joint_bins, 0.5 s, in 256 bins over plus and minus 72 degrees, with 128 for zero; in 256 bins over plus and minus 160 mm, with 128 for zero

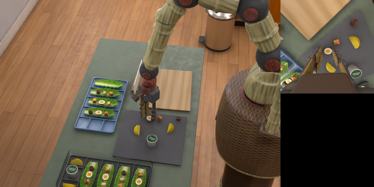R joints -6 30 44 92 0 14 121, 510 50 899, -1 0 -100, -91 41 0, 39. Torso joints 422. Base. Camera 47 1314 2316, 27 -67 -69, -93 -37 -1

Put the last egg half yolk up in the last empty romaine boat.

128 129 128 127 128 128 128 76 128 128 128 128
